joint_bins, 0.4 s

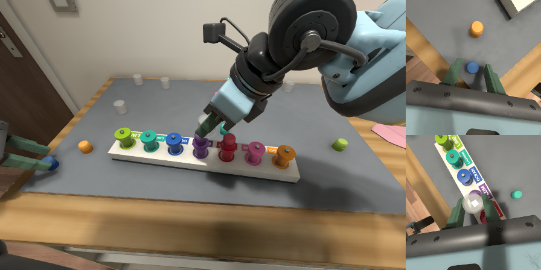R joints 125 21 -72 107 -88 78 15, 463 49 142, 13 49 -86, 96 -29 -2, 34. L joints 104 107 -69 127 -71 62 -28, 385 422 48, 35 -35 -87, -72 -70 0, 45. Torso joints 326. Base. Head 10 46. Camera 219 14 367, 68 12 -72, 17 -98 0

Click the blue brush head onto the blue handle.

126 121 124 123 123 125 129 76 123 128 121 128 124 118 125 11 128 128 128 128 128 128
